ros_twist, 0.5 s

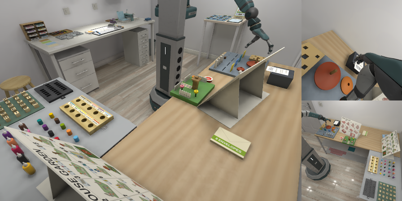R -27 -726 940, -10 0 -99, 0 -100 0, 96, tips 15 -27 115, 21 120 115, 4 120 116. Base. Camera -1277 -1022 1357, 52 59 -62, 74 -68 -2

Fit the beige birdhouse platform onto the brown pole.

twist: {linear: {x: -0.005, y: -0.001, z: 0.001}, angular: {x: 0.00, y: 0.01, z: 0.00}}
gripper: {position: 0.096}
thumb: {thumb_x: 0.000, thumb_y: 0.000, thumb_z: 0.000}
index: {index_x: 0.000, index_y: 0.000, index_z: 0.000}
middle: {middle_x: 0.000, middle_y: 0.000, middle_z: 0.000}
cmd_vel: {linear: {x: 0.109, y: 0.007}, angular: {z: 0.257}}
